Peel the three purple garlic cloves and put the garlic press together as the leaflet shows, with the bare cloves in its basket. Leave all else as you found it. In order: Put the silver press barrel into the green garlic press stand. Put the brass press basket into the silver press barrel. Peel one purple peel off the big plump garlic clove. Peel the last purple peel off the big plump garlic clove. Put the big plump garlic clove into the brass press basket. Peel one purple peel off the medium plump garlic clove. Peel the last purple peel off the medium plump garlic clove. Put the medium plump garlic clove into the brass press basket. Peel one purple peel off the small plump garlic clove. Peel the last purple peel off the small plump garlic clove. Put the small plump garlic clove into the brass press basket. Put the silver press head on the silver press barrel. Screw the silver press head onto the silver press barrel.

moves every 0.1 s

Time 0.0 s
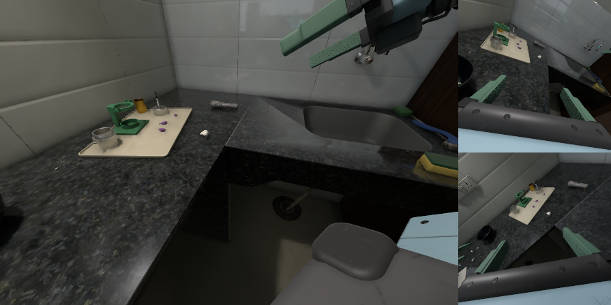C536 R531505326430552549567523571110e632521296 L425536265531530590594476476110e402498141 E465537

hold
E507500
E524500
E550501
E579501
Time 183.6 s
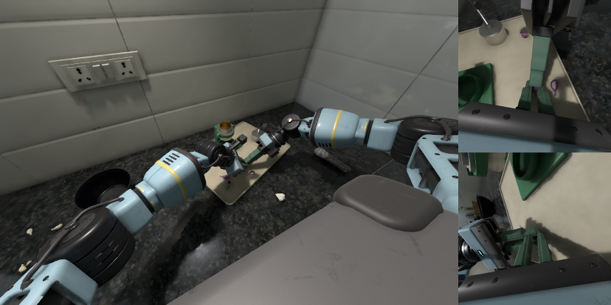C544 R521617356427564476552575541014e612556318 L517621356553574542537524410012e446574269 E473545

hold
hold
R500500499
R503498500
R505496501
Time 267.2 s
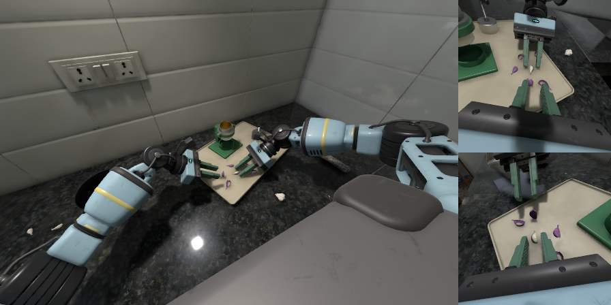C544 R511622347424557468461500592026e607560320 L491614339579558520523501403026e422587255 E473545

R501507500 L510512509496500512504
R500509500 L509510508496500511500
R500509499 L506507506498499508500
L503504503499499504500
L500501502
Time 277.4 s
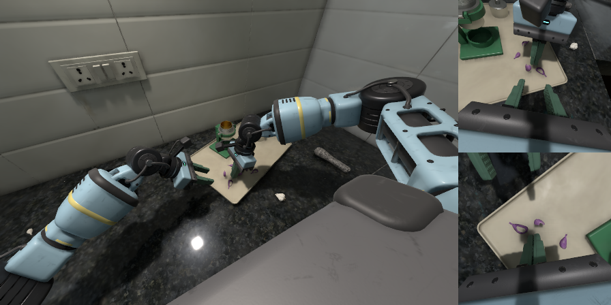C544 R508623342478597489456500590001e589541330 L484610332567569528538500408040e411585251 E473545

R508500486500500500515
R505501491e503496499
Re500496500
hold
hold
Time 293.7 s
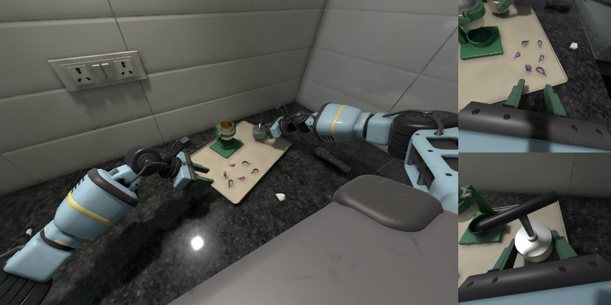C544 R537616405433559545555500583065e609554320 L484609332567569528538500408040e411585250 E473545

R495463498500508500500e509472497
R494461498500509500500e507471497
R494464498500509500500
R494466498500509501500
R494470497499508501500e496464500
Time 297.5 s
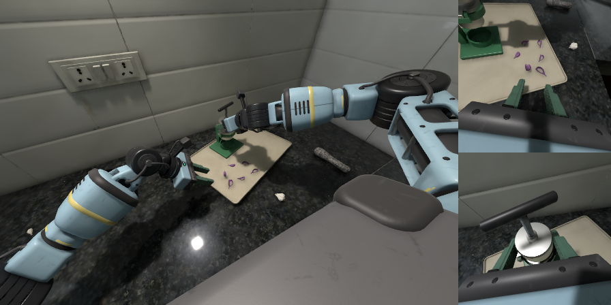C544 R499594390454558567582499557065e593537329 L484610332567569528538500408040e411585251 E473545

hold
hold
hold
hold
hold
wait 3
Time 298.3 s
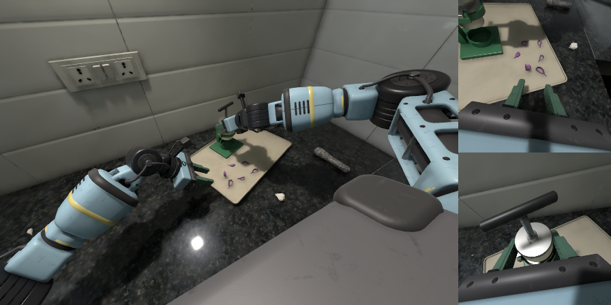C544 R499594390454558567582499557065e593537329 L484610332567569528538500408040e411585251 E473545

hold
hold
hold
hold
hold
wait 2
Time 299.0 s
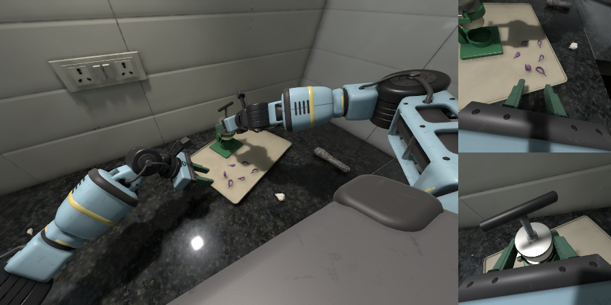C544 R499594390454558567582499557065e593537329 L484610332567569528538500408040e411585251 E473545

hold
hold
hold
hold
hold
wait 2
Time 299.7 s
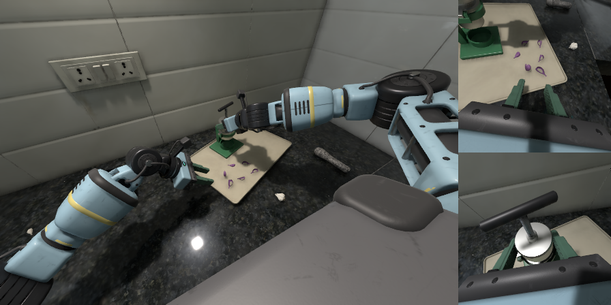C544 R499594390454558567582499557065e593537329 L484610332567569528538500408040e411585251 E473545

hold
hold
hold
hold
hold
hold
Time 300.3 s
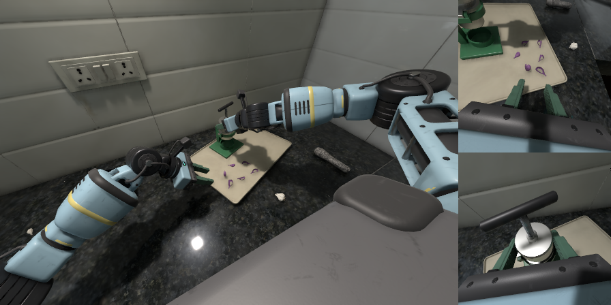C544 R499594390454558567582499557065e593537329 L484610332567569528538500408040e411585251 E473545

hold
hold
hold
hold
hold
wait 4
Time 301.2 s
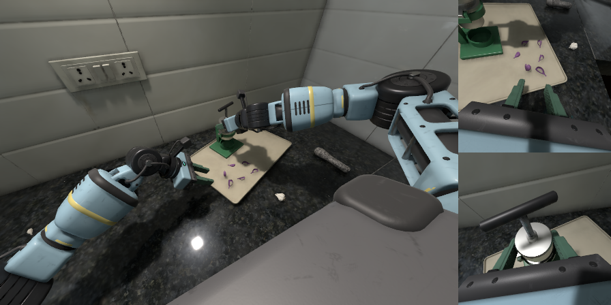C544 R499594390454558567582499557065e593537329 L484610332567569528538500408040e411585251 E473545

hold
hold
hold
hold
hold
hold
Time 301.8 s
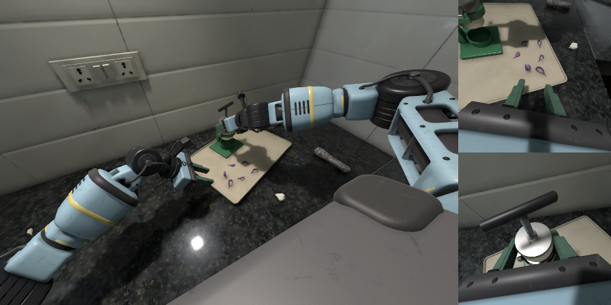C544 R499594390454558567582499557065e593537329 L484610332567569528538500408040e411585251 E473545

hold
hold
hold
hold
hold
hold
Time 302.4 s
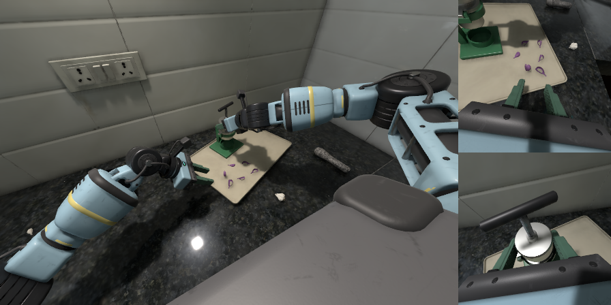C544 R499594390454558567582499557065e593537329 L484610332567569528538500408040e411585251 E473545

R500501500499500501522
hold
hold
hold
R500500500500500500505
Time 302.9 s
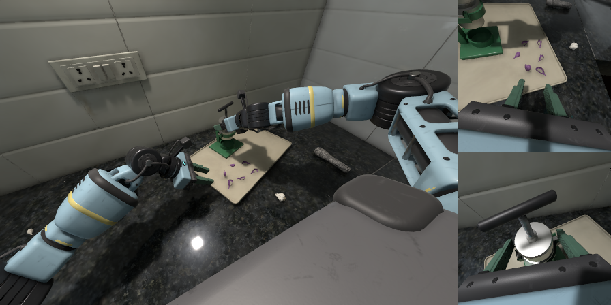C544 R499594390453559566582500558087e593537328 L484610332567569528538500408040e411585251 E473545

R501497499496501497500
R503493497490501493503
R503489496487500490500e488469500
R504489496485500489500e483471501
R503491497484500488500
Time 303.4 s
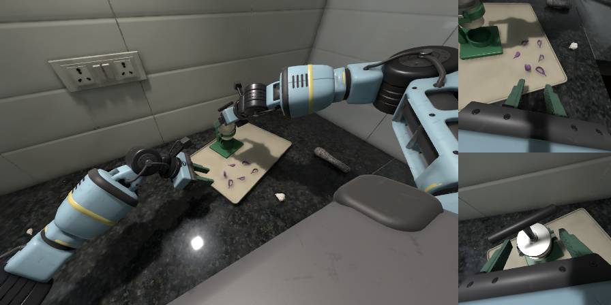C544 R500590388462575555582500557095e588526329 L484610332567569528538500408040e411585251 E473545

R502495497484500489500
R501499499484500489500
R500501500484501489503
R499503501483501488500
R499504501484500488500
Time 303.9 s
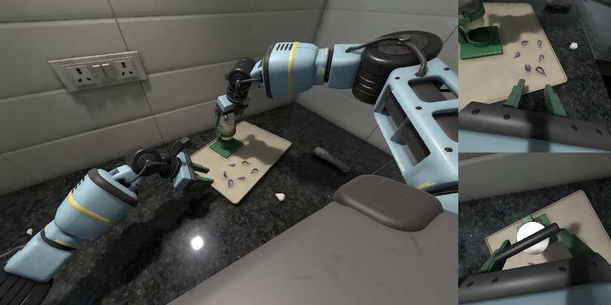C544 R501589388481594528582500557098e575523331 L484610332567569528538500408040e411585251 E473545

R499505501484500489500
R499505502484500489500
R499505502486500490500
R499504502490500492500
R500502501494500495500
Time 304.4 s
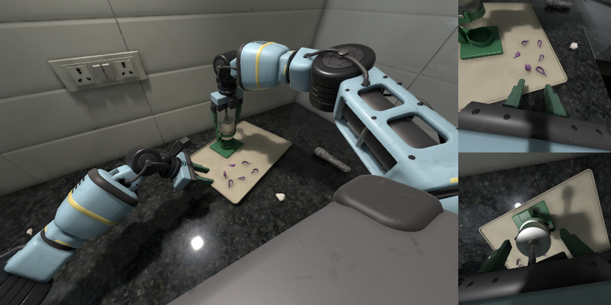C544 R500592388498600502582500558098e555529332 L484610332567569528538500408040e411585251 E473545

hold
hold
R500500500500499500494
R499499499500493500500
R499499498500485500500
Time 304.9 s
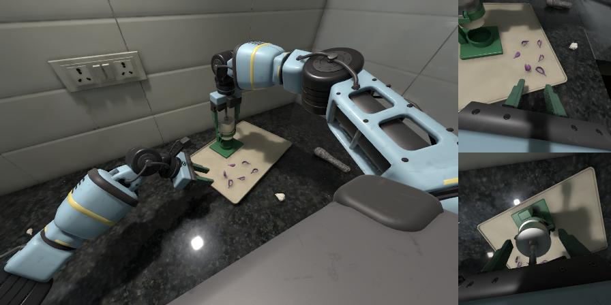C544 R500592388500600500579500561092e552529332 L484610332567569528538500408040e411585251 E473545

R500499498501476500500
R500500499500469500500
R500500500500460500500
R500501500500451499500
R500501500500446499500
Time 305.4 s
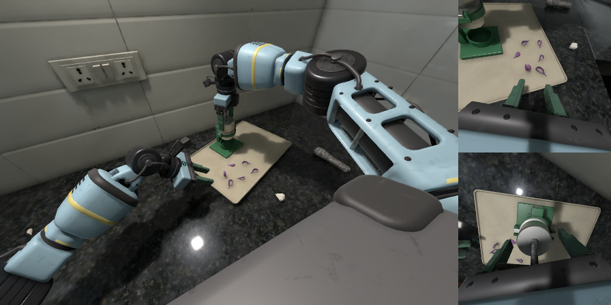C544 R500592387500600500525500597092e553530332 L484610332567569528538500408040e411585251 E473545

R500500500500448500500e500499500
R500499500500457500500
R500499501500469500500
R500501500500484500500
R500501500500495500500
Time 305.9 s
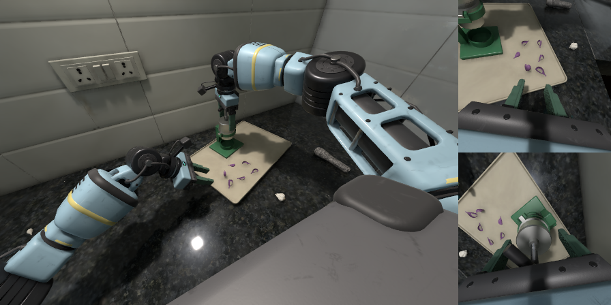C544 R500592387500600500458500591092e553531332 L484610332567569528538500408040e411585251 E473545

hold
R499500500500500500460
R499500500500500500460
R500500500500500500460
R500500500500501500460
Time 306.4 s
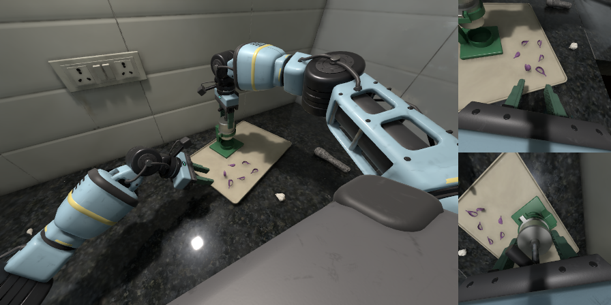C544 R500592387500600500457500590065e553531332 L484610332567569528538500408040e411585251 E473545

R500500501500501500490
R500500501500500500490
R500500501500500500490
hold
R500500501501502500500
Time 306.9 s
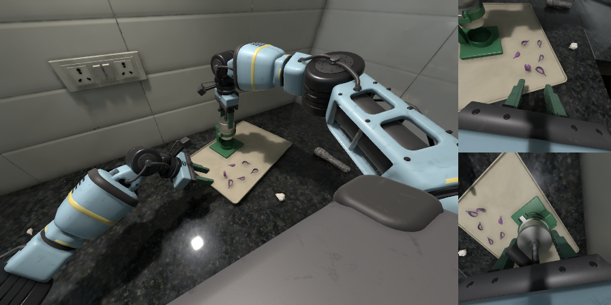C544 R500592387500600500458500591065e553531332 L484610332567569528538500408040e411585251 E473545

R500500501501513500500
R500500501500526500500
R500500501500539501500
R500500500500548501500
R500500500500552501500
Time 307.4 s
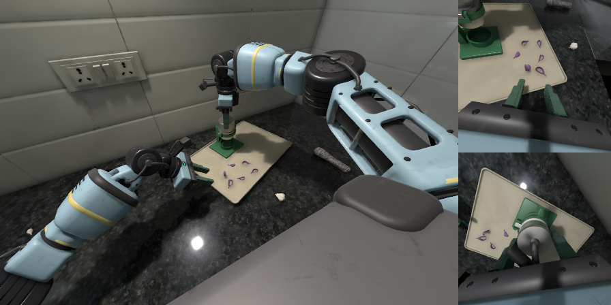C544 R500592387500600500512500599065e553530332 L484610332567569528538500408040e411585251 E473545

R499500500500552501500
R499500500500552501500
R499500500500552501500
R499500500500552501500e498495499
R499500500500552501500
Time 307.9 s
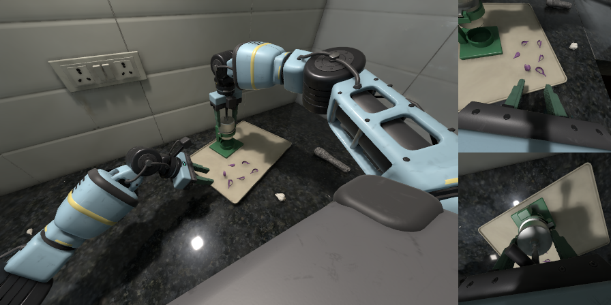C544 R500592387501600500589499546065e552529332 L484610332567569528538500408040e411585251 E473545

R499500500500553501500
R499500500500552502500
R499500500500552502500
R499500500501553502500
R499500500501552501500e500494499
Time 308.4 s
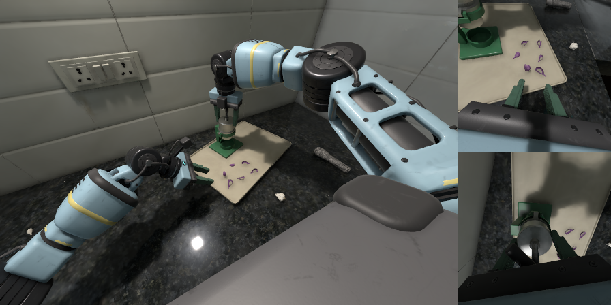C544 R500592387501600500587499451065e552527331 L484610332567569528538500408040e411585251 E473545

R499500501500552501500
R499500501500552502500
R499500501501552502500
R499500501501553501500
R499500502501551501500
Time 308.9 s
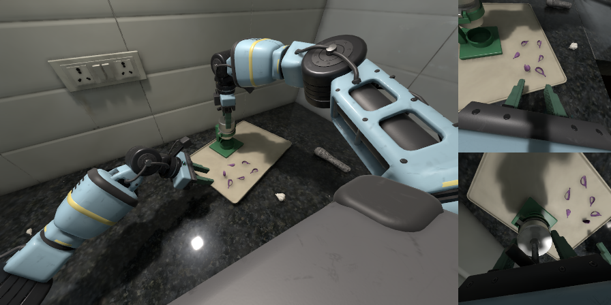C544 R500591387501600499508499400065e551525331 L484609332567569528538500408040e411585251 E473545

R499500502501542501500
R500500502501530501500
R500500502501516500500
R500500502501505500527
hold
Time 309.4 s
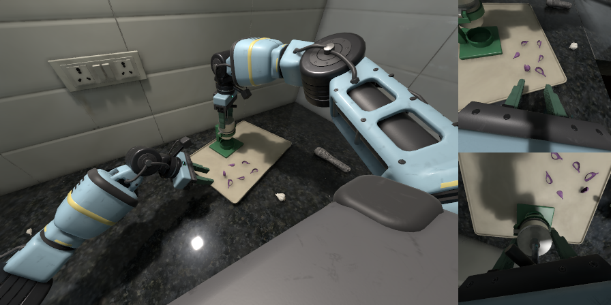C544 R500591387500600499462499408072e550524330 L484609332567569528538500408040e411585251 E473545

hold
R500500500501500500500
hold
hold
hold
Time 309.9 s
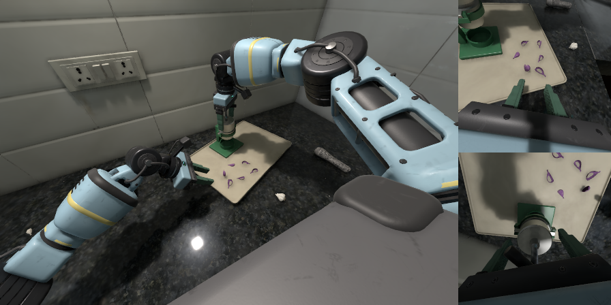C544 R500591387500600500462500408092e551524330 L484609332567569528538500408040e411585251 E473545

hold
hold
hold
R501501500500492500500
R502502500500483500500
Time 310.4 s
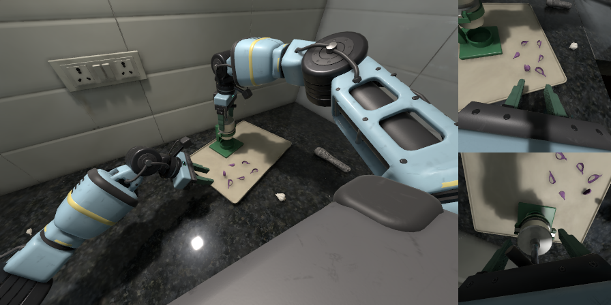C544 R500592387500600500470500405092e551524330 L484609332567569528538500408040e411585251 E473545

R501502500500477500500
R500501500500471500500
R500500500500462499500
R500500500500455499500
R500500500500451500500
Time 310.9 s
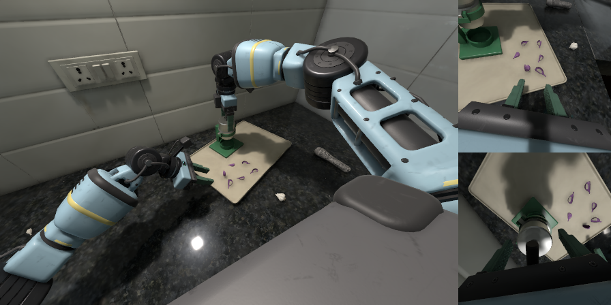C544 R500592387500600500536500407092e552526331 L484609332567569528538500408040e411585251 E473545

R500500500500449500500
R500500500500449499500
R500500500500450499500
R499500500500450500500
R500500500500450500500
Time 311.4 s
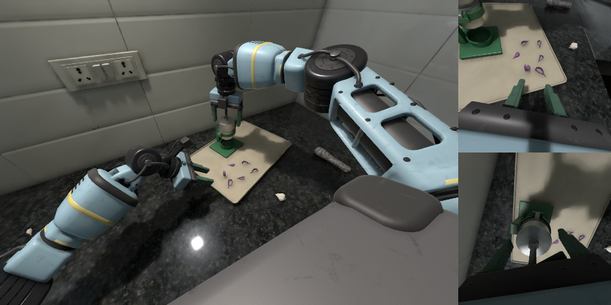C544 R500592387500600500597500475092e553528332 L484609332567569528538500408040e411585251 E473545

R500500500500449500500
R500500500501450500500
R500500500501451499500
R500500500500450499500
R500500500500450499500
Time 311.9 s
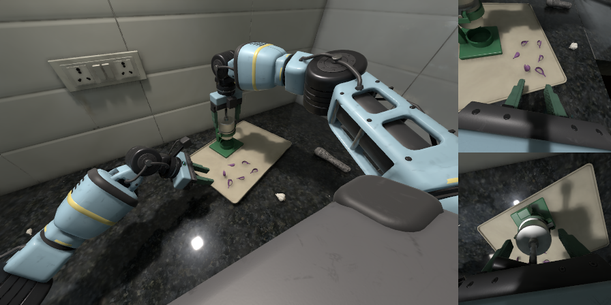C544 R500592387500600500577500563092e554530332 L484609332567569528538500408040e411585251 E473545

R500500500500449500500
R500500500500449500500e501500500
R500500500500450499500
R499499500500450499500
R499501500500449500500
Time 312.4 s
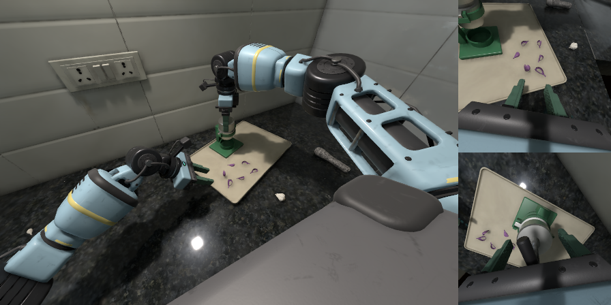C544 R500592387500600500494500600092e554532332 L484610332567569528538500408040e411585251 E473545

R500500500500449500500
R501500500500452499500
R500500500500460499500
R499500500500472500500
R500500500500485500500
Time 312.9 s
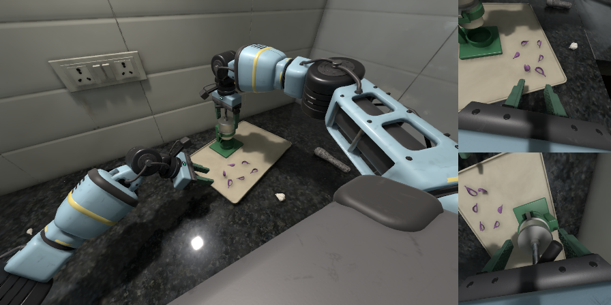C544 R500592387500600500432500573092e554533333 L484610332567569528538500408040e411585251 E473545

R501500500500495500500
R500500500
R500500500500500500460
R500500500500500500460
R500500500500500500460
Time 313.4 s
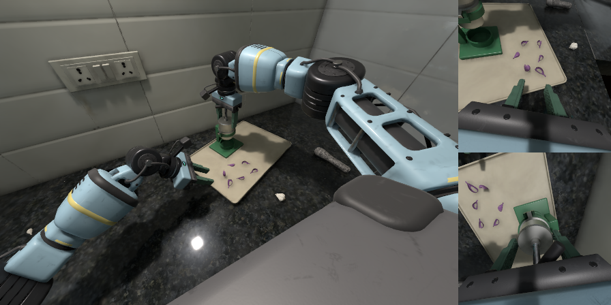C544 R500592387500600500428500569066e555533333 L484610332567569528538500408040e411585251 E473545

R500500500500500500460
R500500500500500500490
R500500500500501500490
R500500500500501500490
R500500500500500500500
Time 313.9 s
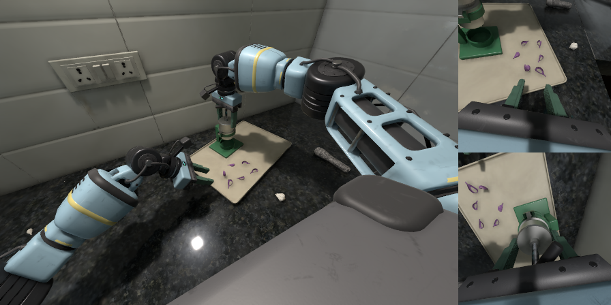C544 R500592387500600500429500570065e554533333 L484610332567569528538500408040e411585251 E473545

R500500500500502500500
R500500500500513500500
R500500500500526500500
R500500500500539501500e499495500
R500500500500548501500
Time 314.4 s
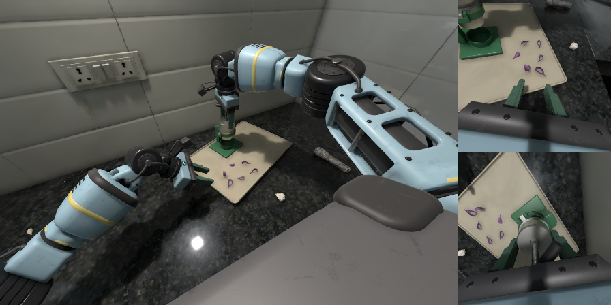C544 R500592387500600500466500594065e554532332 L484610332567569528538500408040e411585251 E473545

R500500500500551501500
R500500500500552501500
R500500500500552501500
R500500500500551501500
R500500500500552501500
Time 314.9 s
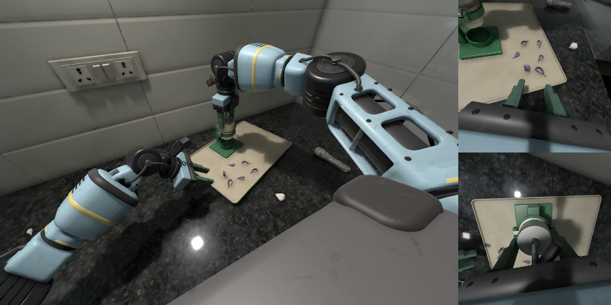C544 R500592387500600500558500581065e554531332 L484610332567569528538500408040e411585251 E473545

R500500500500552501500
R500500500500552501500e498495500
R500501501500552501500
R500501501500552501500
R500501501501552501500
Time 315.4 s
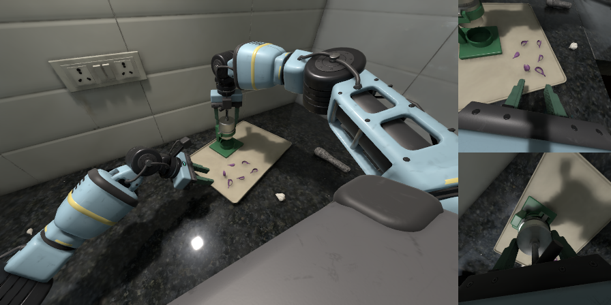C544 R500592387500600500600500497065e553529332 L484610332567569528538500408040e411585251 E473545

R500501501501552501500
R500501501500552501500
R500501501500553501500
R500501501501552500500e499494498
R500501501501552500500
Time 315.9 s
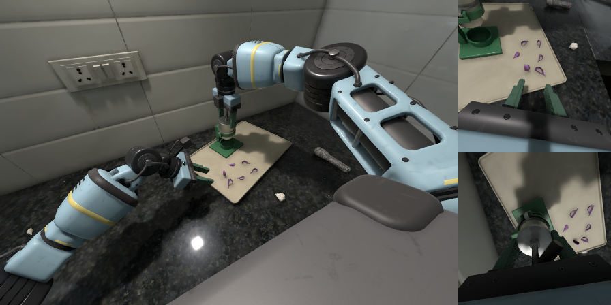C544 R500592387500600500554500416065e552528332 L484610332567569528538500408040e411585251 E473545

R501501501501552500500
R501501501500552501500
R501501501500550501500
R501501501501541500500
R501501501501530500500
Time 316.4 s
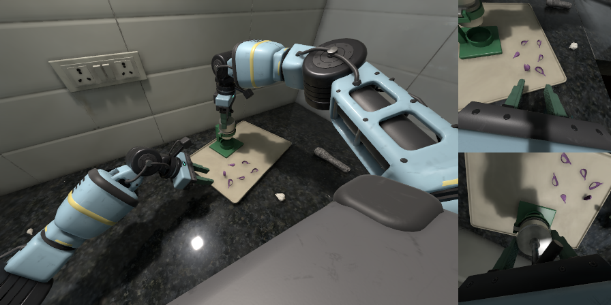C544 R500592387500600500471500404065e552526331 L484610332567569528538500408040e411585251 E473545

R501501500501516500500
R501501500500505499527
R501501500500501499500
hold
hold
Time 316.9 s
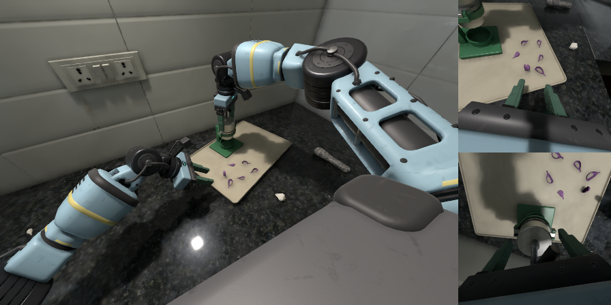C544 R500592387500600500462500408092e552526331 L484610332567569528538500408040e411585251 E473545

hold
hold
R499500500500492500500
R499500500500483500500
R499500500500476500500
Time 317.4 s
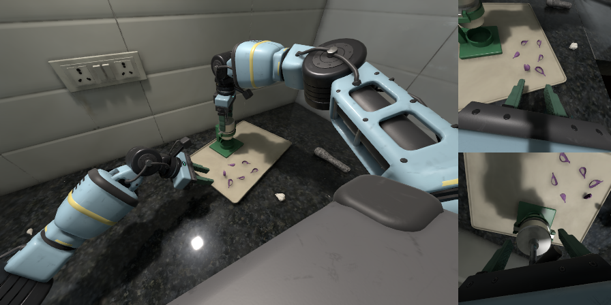C544 R500592387500600500478500403092e552526331 L484610332567569528538500408040e411585251 E473545

R500500501500471500500
R500500501500462500500
R500500500500454500500e501500500
R500500500501450499500
R499500500501449499500
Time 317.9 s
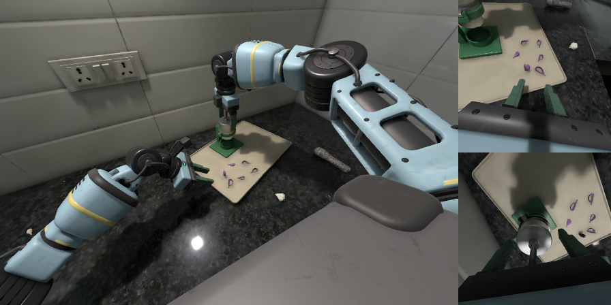C544 R500592387500600500554500416092e552527331 L484610332567569528538500408040e411585251 E473545

R500500500500449499500
R500500500500450500500
R500500500500449500500
R500501500500450499500
R500500500500449499500
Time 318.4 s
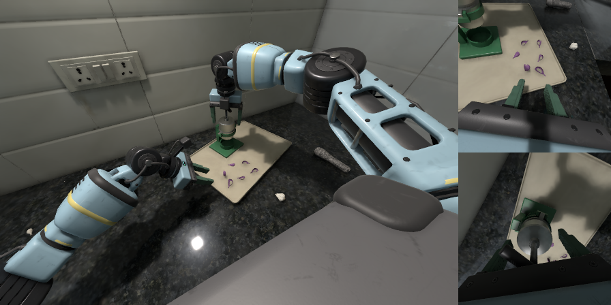C544 R500592387500600500600500495092e553529332 L484610332567569528538500408040e411585251 E473545

R500500500500449500500
R500500500500450500500
R500501500500450499500
R500500500500449499500e499498499
R499500500500449500500
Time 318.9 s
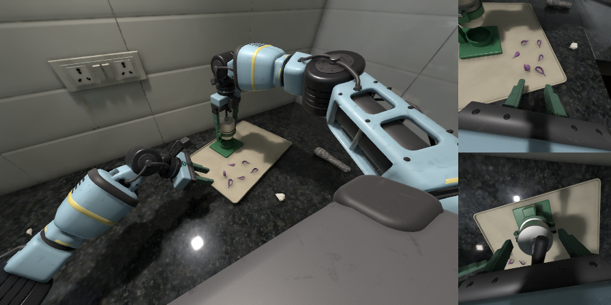C544 R500592387500600500561500579092e553531332 L484610332567569528538500408040e411585251 E473545

R500499500500450500500
R501500500500450499500
R500500500500449500500
R499500500500449500500
R500500500500450499500
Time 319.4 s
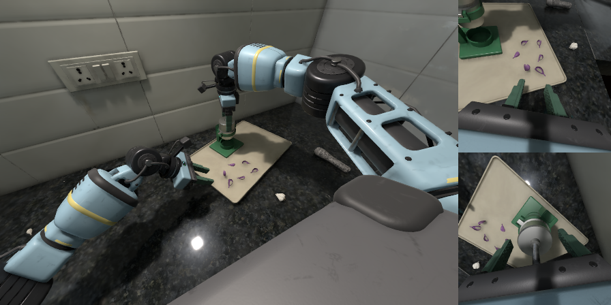C544 R500592387500600500472500596092e554532332 L484609332567569528538500408040e411585251 E473545

R500500500500449499500
R500501500500449500500
R500500500500451500500
R500500500500460500500
R500500500500471500500
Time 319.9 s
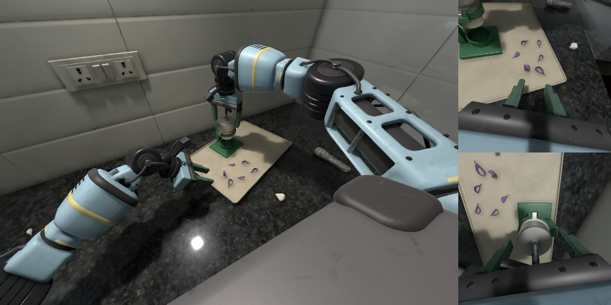C544 R500592387500600500409500542092e554534333 L484609332567569528538500408040e411585251 E473545

R500500500500485499500
R500500500
hold
R500500500500500500495
hold
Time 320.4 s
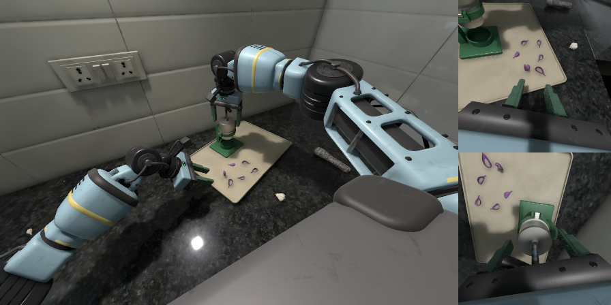C544 R500592387500600500406500534087e554534333 L484609332567569528538500408040e411585251 E473545

R500500500500500500495
R500500500500500500495
hold
R500500500500500500495
hold
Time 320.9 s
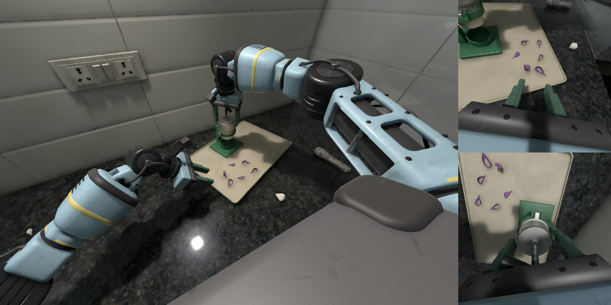C544 R500592387500600500406500534077e554534333 L484609332567569528538500408040e411585251 E473545

R500500500500500500495
hold
R500500500500500500495
hold
R500500500500501500495
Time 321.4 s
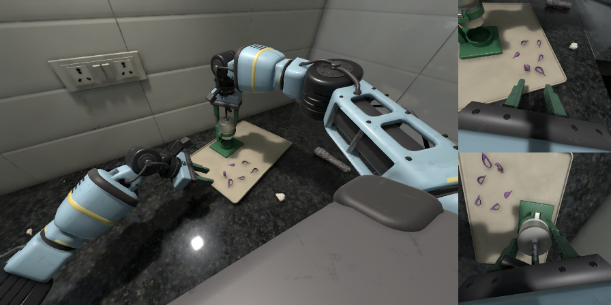C544 R500592387500600500406500534065e554534333 L484609332567569528538500408040e411585251 E473545

hold
R500500500500500500500
hold
R500500500500500500495
R500500500500502500500
R500500500500512500500
R500500500500525501500
